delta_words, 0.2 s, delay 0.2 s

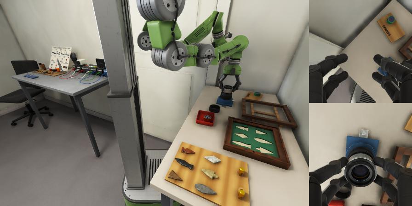R 443 361 800, -1 100 0, 94 1 -34, 43, tips 19 -29 146, 18 30 147, -18 29 146, -18 -29 146. L 449 218 966, 36 93 9, 24 0 -97, 45, tips 18 31 146, 18 -31 146, -18 -31 147, -18 31 147. Base. Camera 459, -2 49 87, 100 4 0

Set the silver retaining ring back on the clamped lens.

R right 1 down 7 away 1 cw 2 close 17t499514496i500480494m500480494r500520495 L right 0 open 1t500500500i500500500m500501499r500499499 B500500500
